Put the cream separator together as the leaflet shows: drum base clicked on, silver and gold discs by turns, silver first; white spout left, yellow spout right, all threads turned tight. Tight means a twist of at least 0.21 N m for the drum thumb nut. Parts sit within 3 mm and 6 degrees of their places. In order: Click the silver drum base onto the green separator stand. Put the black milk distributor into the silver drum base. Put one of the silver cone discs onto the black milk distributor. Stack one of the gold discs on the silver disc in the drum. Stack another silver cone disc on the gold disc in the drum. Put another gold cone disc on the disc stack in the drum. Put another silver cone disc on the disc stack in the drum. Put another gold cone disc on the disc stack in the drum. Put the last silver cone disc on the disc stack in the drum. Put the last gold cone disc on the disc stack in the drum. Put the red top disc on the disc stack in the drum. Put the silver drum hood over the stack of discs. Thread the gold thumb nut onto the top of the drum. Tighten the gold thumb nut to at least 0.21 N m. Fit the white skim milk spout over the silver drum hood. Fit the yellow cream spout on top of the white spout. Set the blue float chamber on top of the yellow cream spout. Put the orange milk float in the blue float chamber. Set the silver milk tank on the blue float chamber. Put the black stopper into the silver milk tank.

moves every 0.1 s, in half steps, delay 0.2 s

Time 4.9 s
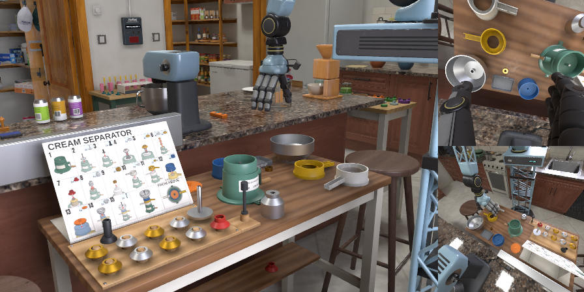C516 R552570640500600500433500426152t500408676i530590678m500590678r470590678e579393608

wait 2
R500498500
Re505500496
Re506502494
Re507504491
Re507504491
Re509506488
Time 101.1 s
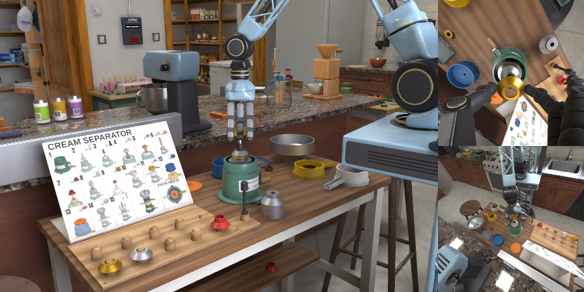C516 R515585591500600497495497400054t500460676i530613666m500537678r470613666e589431565

hold
R500518500
R500538500
R500550500503500501500
R501546502
R502538499
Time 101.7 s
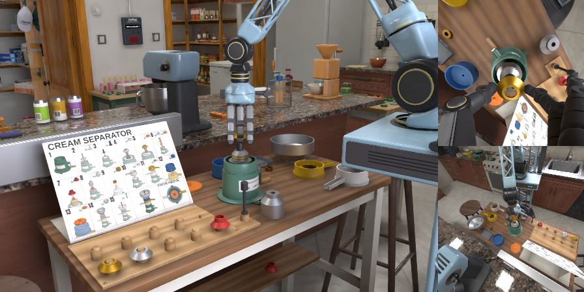C516 R515588591500600497495497400054t500460676i530613666m500537678r470613666e587433567

R500532500
R500532500
R500530500500500500500
R500520500
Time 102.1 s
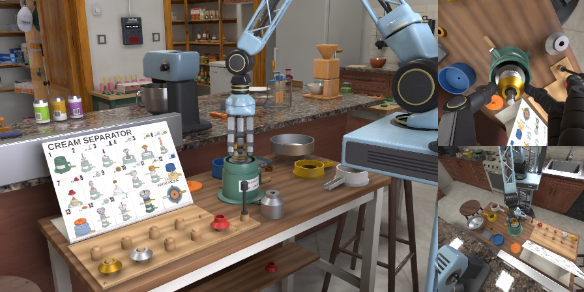C516 R515598591499600498496498400054t500460676i530613666m500537678r470613666e582436570

hold
hold
hold
hold
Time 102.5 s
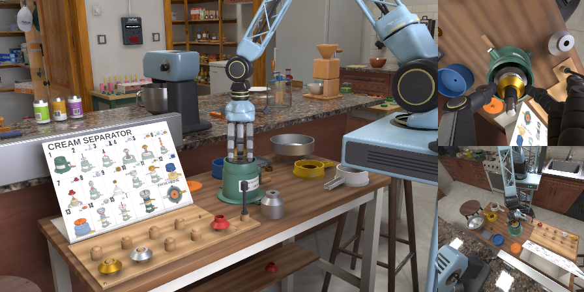C516 R515602591499600498495498400054t500460676i530613666m500537678r470613666e580438572

Rt500501500m500498500
Rt500499500m500499500
Rm500501500
Rt500499500m500501500
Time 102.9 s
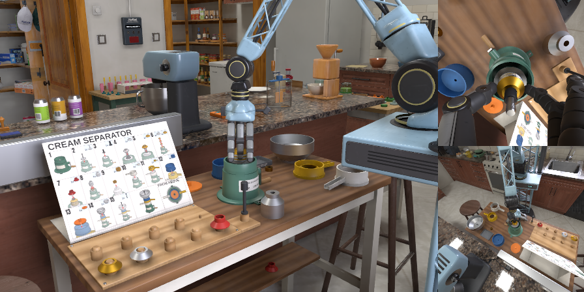C516 R515602591499600498496498400054t500460676i530613666m500537678r470613666e580438572

Rt500499500m500502500
Rt500498500
Rt500495500i500501499m500505500r500501499
Rt500492500i500506496m500508500r500506495
Ri500508493m500508500r500508493
Ri500508493r500509493
Ri500506495r500506495
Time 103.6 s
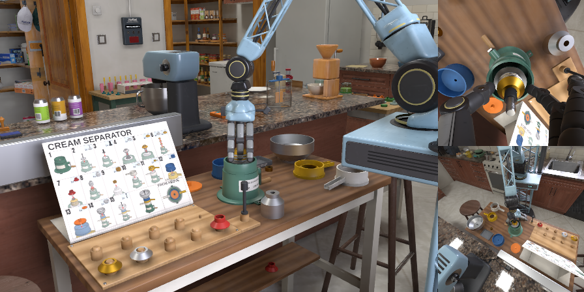C516 R515602591499600498496498400067t500454676i530616664m500544678r470616664e580438572

Rr500504497
Ri500502498
Ri500501499r500501499
R500488500
R500466500
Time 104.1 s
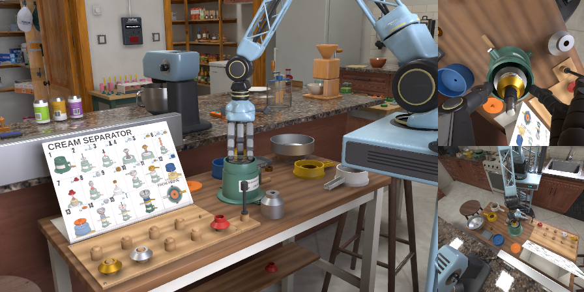C516 R515602591499600498496498400073t500451676i530623658m500547678r470625657e580438572

R495442493r500503497
R489422481
R475418460
R461430440e511472447
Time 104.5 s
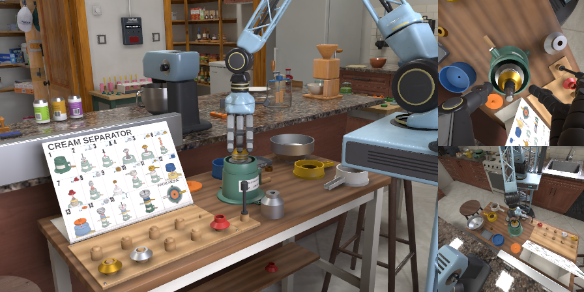C516 R515594590499600498496498400073t500451676i530625657m500547678r470622660e583435569

R451464424e484488457
R444504416e461506474
R442530415497500499500e445520484
R443538412
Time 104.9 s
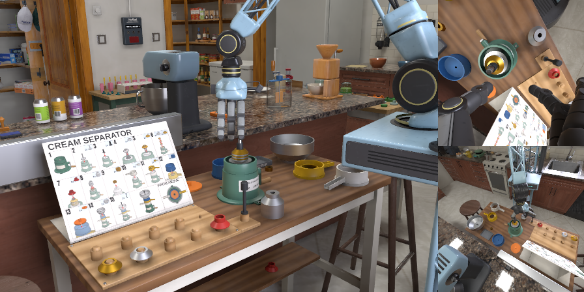C516 R506582577499600499495498400073t500451676i530625657m500547678r470622659e586429559

R445540412
R445538412
R443538414
R443540412
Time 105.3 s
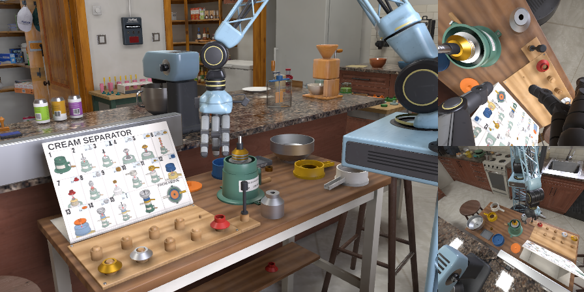C516 R494590559500600498495498400073t500451676i530625657m500547678r470622659e573434555

R443540412
R445538412
R445538413
R445538413
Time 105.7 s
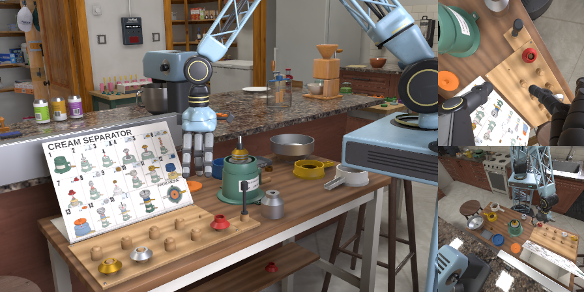C516 R482599540500600498495498400073t500451676i530625657m500547678r470622659e560441549

R443538414
R443538412
R443538412
R445538412
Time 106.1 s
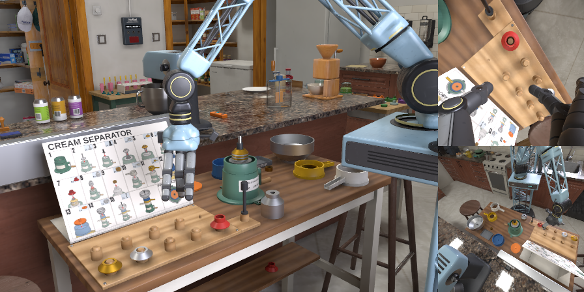C516 R470607522500600498495498400073t500451676i530625657m500547678r470622659e547450540

R445538413e451548447
R445538413498500501500e453552447
R444538416e454554449
R447536417
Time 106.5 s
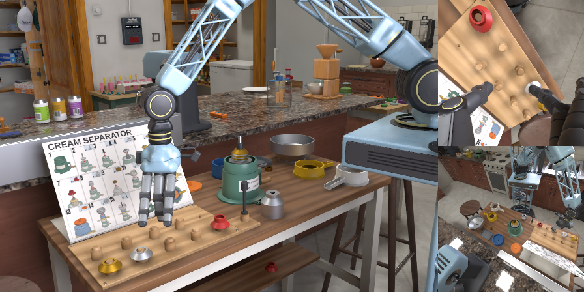C516 R458615503500600498495498400073t500451676i530625657m500547678r470622659e535460530

R456532431
R469528450
R482518475
R493506492
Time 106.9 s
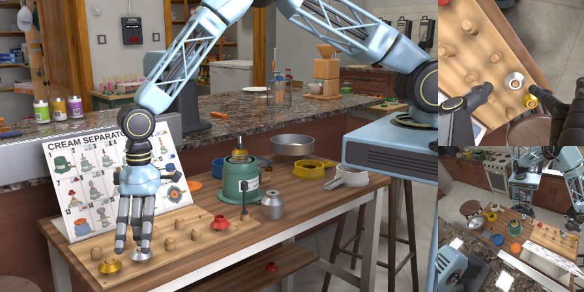C516 R448623487501600498495498400073t500451676i530625657m500547678r470622659e526472519

hold
hold
hold
R502500499
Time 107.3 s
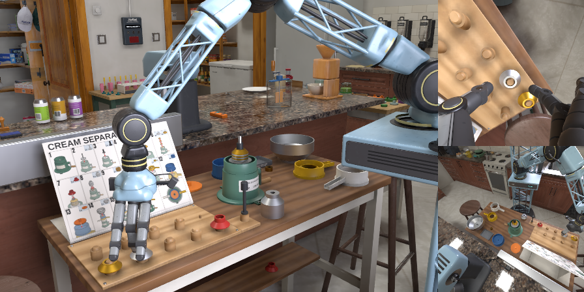C516 R446624485500600497495497400073t500451676i530625657m500547678r470622659e524475517

hold
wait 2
R500514500
R498530501
R498544501
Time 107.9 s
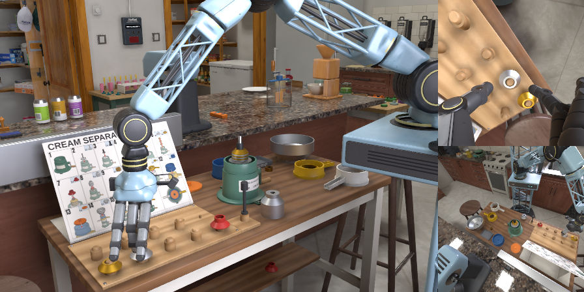C516 R446624485500600497495497400073t500451676i530625657m500547678r470622659e524475517

R498544501
R501536502
R501526502
R500514500
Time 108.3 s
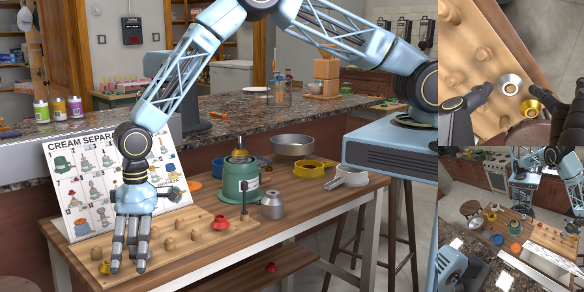C516 R446633485500600497495497400073t500451676i530625657m500547678r470622659e521480516

hold
hold
hold
hold
Rt500502500m500498500r500503498
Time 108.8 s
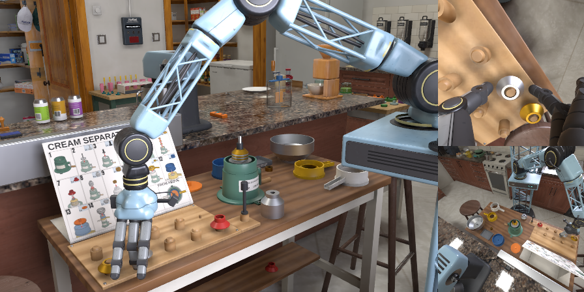C516 R446636485500600497495497400073t500451676i530625657m500547678r470622659e520482516

Rt500505500m500495500
Rt500509500m500491500
Rt500510500m500490500
Rt500503500i500497502m500496500r500498502
Rt500501500i500500501r500501500
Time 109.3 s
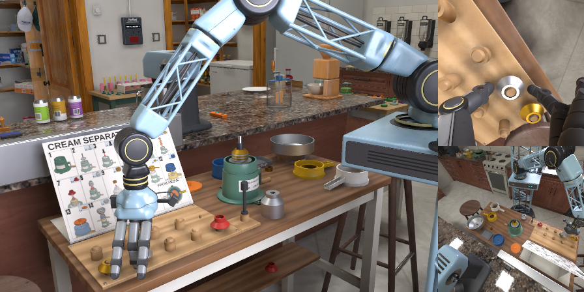C516 R446636485500600497495497400066t500454676i530625657m500543678r470624657e520482516

Rt500501499m500498500
Rt500503499i500501500m500497499r500499500
R501496502t500504499i500496504m500496499r500497503
R501480502i500493506r500497503
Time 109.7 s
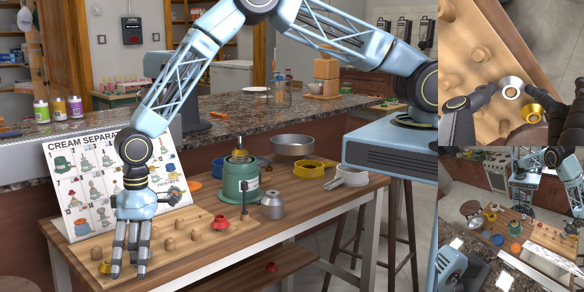C516 R446636485500600497495497400057t500459676i530624658m500539678r470625657e520482516

R503460501i500495505m500497500r500498501
R508442510t500502500i500497503r500499501
R518434525i500498502r500498501
R534442554t500502500i500499500r500496503
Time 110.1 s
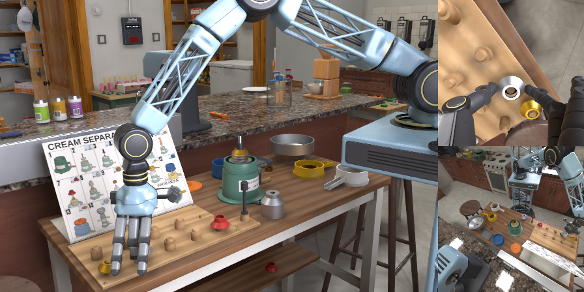C516 R446632485500600497495497400054t500460676i530619662m500538678r470620662e522480517

R549452576500502500500r500497502
R557458588i500501499r500496503
R557458588499502498500
R557458588499502498500
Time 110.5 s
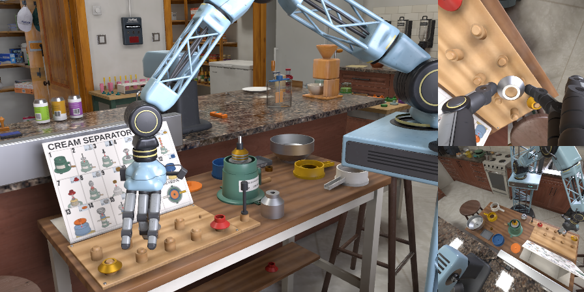C516 R452620495499600497495497400054t500460676i530615665m500538678r470616664e529467524

R558458590499502498500
R558458590499502498500e555450542
R557458588501504497500e557452539
R557458586e557456541
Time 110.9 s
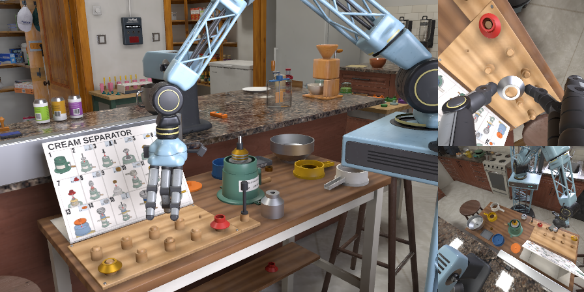C516 R463612511499600497494497400054t500460676i530615666m500538678r470614666e540455535

R555458588e560458542
R556458590499502498500e562460541
R557458588
R557458588500502500500
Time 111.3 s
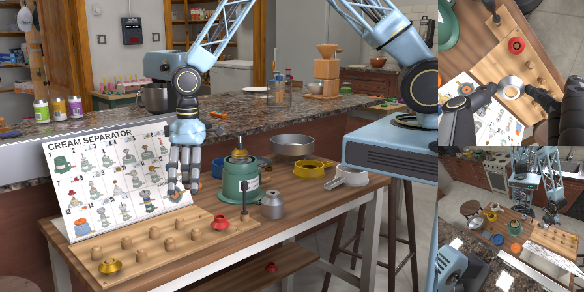C516 R477602532499600497492497400054t500460676i530615665m500538678r470613666e553445544

R557458588
R557458588501504497500
R557458588
R557458588
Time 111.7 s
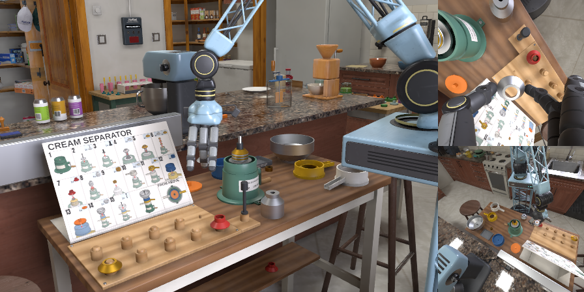C516 R487594548499600497491497400054t500460676i530615665m500538678r470613666e567437552

R558458590500502500500
R558460590
R557466588499502498500
R557484586501502497500
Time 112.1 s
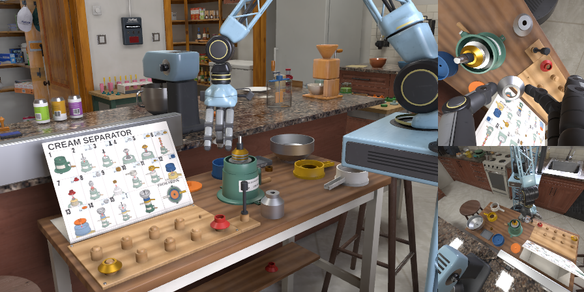C516 R499585567499600497489497401054t500460676i530615665m500538678r470613666e580431557

R553504583502504499500
R536524557
R517534528
R505526507
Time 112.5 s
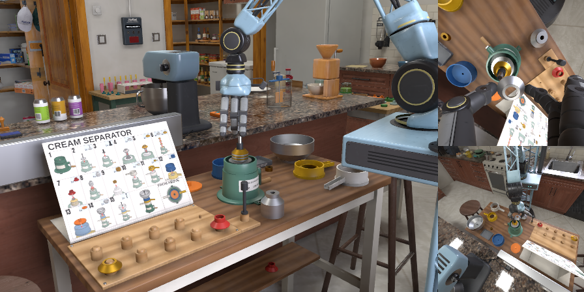C516 R511580585499600497488497401054t500460676i530615665m500538678r470613666e590429561

hold
hold
hold
R500500500
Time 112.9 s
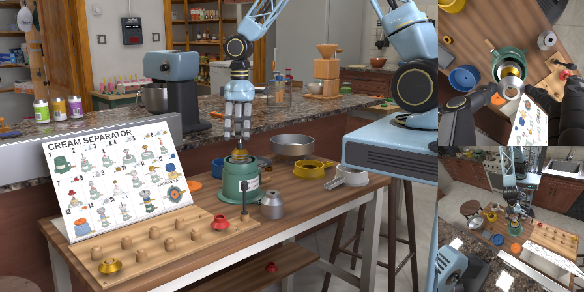C516 R515585591499600497487497401054t500460676i530615665m500538678r470613666e589431565

hold
hold
R501516502497500499500
R499532504
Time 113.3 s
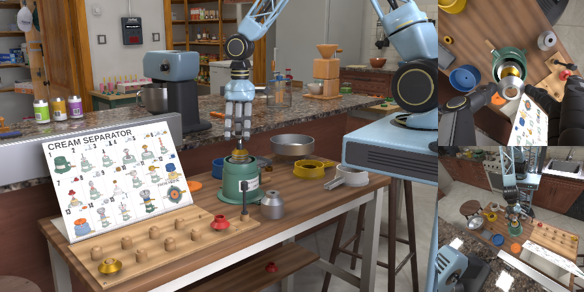C516 R515585591499600497487497401054t500460676i530615665m500538678r470613666e589431564

R499546504497500499500
R498548501
R499542498
R500532500e477512506
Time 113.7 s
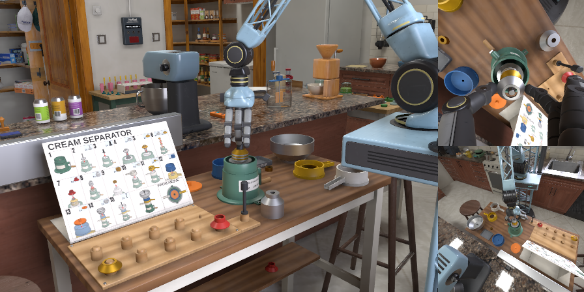C516 R515591592500600496487496401054t500460676i530615665m500538678r470613666e586434568

R500528500
R502526499
R500518500
hold
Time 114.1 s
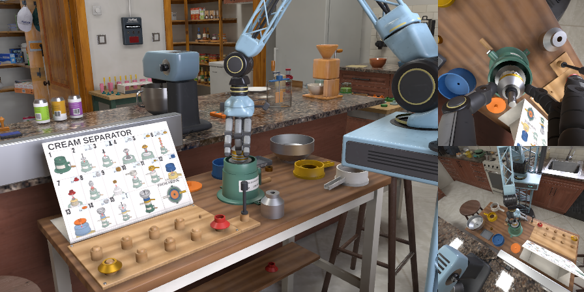C516 R515599592500600496487496401054t500460676i530615665m500538678r470613666e581437571

hold
hold
Ri500502498
Rt500501500i500501499m500499500
Rt500499500i500501500m500501500
